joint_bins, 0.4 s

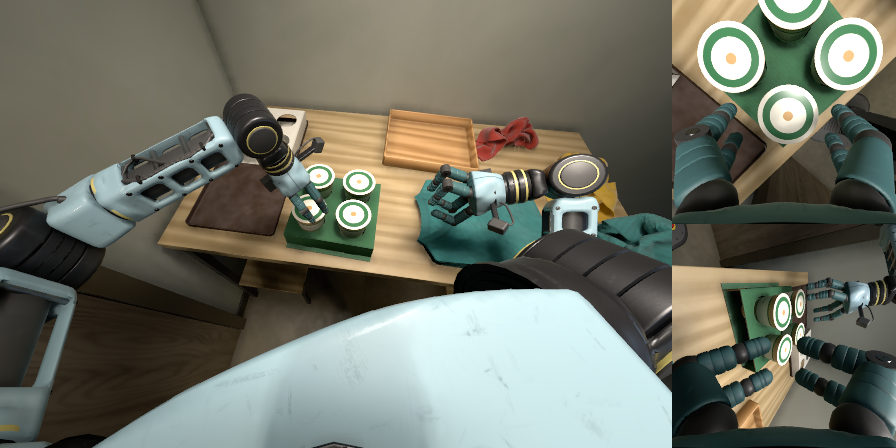R joints -30 19 54 134 104 -98 -56, 300 -302 1000, 44 76 -48, 29 39 88, 22, tips 19 -19 109, 19 19 109, -19 19 109, -19 -19 109. L joints 77 14 -79 95 77 -84 93, 435 -74 962, 6 -25 -97, -97 -23 -1, 98, tips 18 57 131, 19 -57 131, -19 -57 131, -19 57 132. Torso joints 704. Base. Camera 114 -26 1387, 46 -18 -87, -37 -93 0

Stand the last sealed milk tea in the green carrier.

128 128 128 128 128 128 128 50 128 128 128 128 128 128 128 128 128 128 128 128 139 141 145 103 144 113 90 224 128 128 128 128 128 128 128 128 128 128 128 128 128 128 128 128
